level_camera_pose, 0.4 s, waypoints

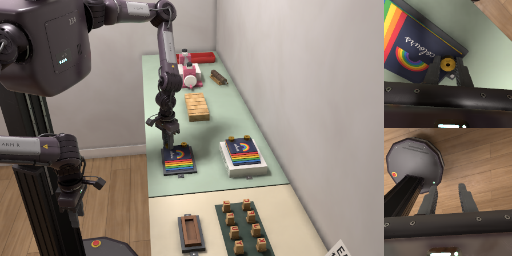R -357 807 840, -3 100 1, -5 1 -100, 36. L -113 870 1334, 0 100 0, -64 0 77, 25. Base. Camera 913, -1 51 86, 100 2 0
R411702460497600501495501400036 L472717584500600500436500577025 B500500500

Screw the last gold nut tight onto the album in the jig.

L472718584500600500443500582000
